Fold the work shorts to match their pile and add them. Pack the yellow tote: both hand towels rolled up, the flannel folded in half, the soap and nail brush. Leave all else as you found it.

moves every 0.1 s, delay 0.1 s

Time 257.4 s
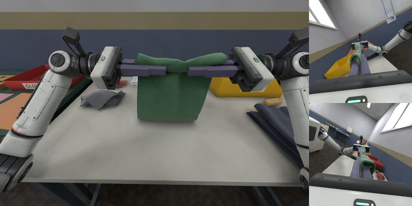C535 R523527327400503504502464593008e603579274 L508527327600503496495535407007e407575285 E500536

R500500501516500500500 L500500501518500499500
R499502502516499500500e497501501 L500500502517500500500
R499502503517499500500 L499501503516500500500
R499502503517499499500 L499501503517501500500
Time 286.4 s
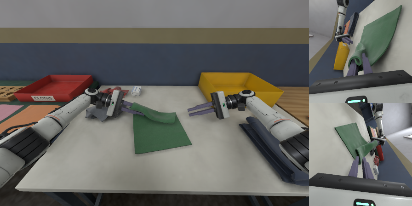C535 R545597363406535504471418550015e594564288 L488597366594535497468582452015e416566293 E500536

R513495500 L486495501
R512496499 L487495500e496492502
R508497499 L492497500
hold
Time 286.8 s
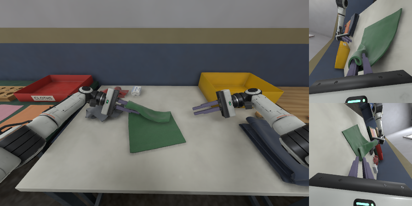C535 R551595363406535504471418550015e593560289 L482595366594535497468582452015e414564293 E500536

hold
hold
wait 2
R499500501
hold
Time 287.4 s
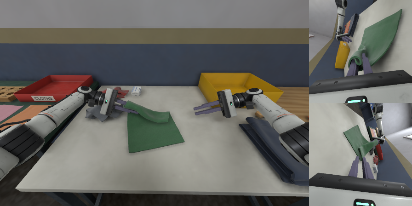C535 R552595363407535504471418550015e592560290 L481595366594535497468582452015e414563293 E500536

hold
hold
R498501499499501498504 L500501501497498503505
R496501496498503495500 L499502502495495505500
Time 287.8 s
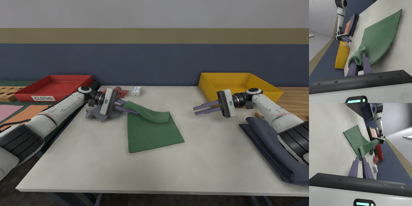C535 R551595363407536504471419550015e592559290 L481595366593536497467581451015e414563293 E500536

R495500493497504494507 L498502502495493506504
R493499492496504494500 L497504502494492507500
R492499492496505493503 L497504503493491508506
R492500491496505493500 L497504503493491509500
